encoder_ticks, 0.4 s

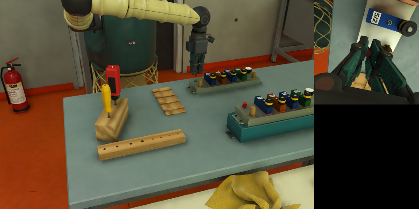R joints 113 7 78 109 109 75 8, 534 213 90, 0 -1 -100, 100 -3 0, 8. Torso joints 555. Base. Camera 1681 -320 677, -82 25 -52, 30 95 -2
3332,2131,2932,3288,3291,2903,2143,8,555,0,0,2048

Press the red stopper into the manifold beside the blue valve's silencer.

3327,2130,2927,3292,3285,2896,2147,0,555,0,0,2048
